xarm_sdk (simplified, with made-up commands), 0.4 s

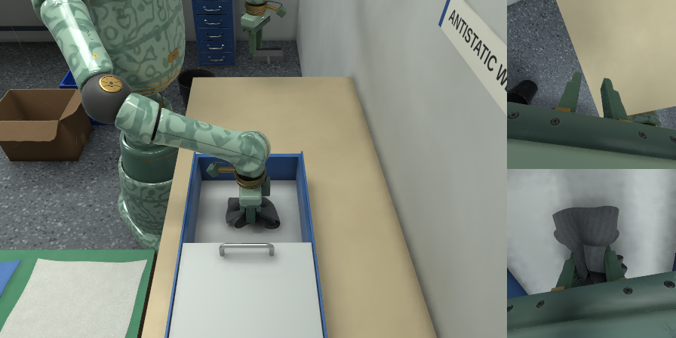R 521 -344 26, 0 1 -100, -36 93 1, 28. L 322 237 138, -1 0 -100, -17 -99 0, 30. Base. Camera 733 -886 774, -25 65 -72, 94 35 -1
right.set_servo_cartesian([520.8, -344.1, 26.4, 179.5, -0.1, -159.2])
right.set_gripper_position(218)
left.set_servo_cartesian([321.5, 236.8, 137.9, -179.8, 0.4, -9.6])
left.set_gripper_position(229)
base.move(0.0, 0.0, 0.0)

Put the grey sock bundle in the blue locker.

right.set_servo_cartesian([521.1, -343.4, 26.1, 179.5, -0.1, -159.2])
right.set_gripper_position(542)
left.set_servo_cartesian([321.5, 236.9, 137.9, -179.8, 0.4, -9.6])
